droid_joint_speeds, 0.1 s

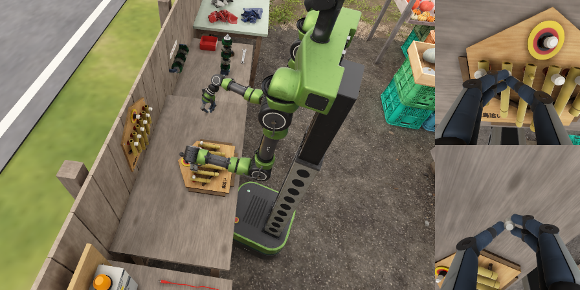R joints 6 10 82 36 -74 113, 558 -214 901, -1 -1 -100, -55 -83 1, 8, tips 0 -12 145, 12 14 147, -12 12 146. L joints 9 -7 97 39 -86 95, 432 208 880, 0 1 -100, 27 -96 -1, 0, tips 0 6 145, 12 -6 147, -12 -7 147. Torso joints 774. Base. Camera -8 968 2225, 23 -57 -79, -90 -43 4

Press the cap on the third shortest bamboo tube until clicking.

[-0.69, -0.14, 0.21, -0.23, 0.13, 0.34, 1.00, 0.000, 0.000, 0.000, 0.000, 0.000, 0.000, 0.000, 0.000, 0.000, 0.00, -0.03, 0.21, -0.01, -0.14, 0.12, 1.00, 0.000, 0.059, 0.010, 0.000, -0.050, 0.010, 0.000, -0.050, 0.010, -0.001, 0.000, 0.000, 0.00]
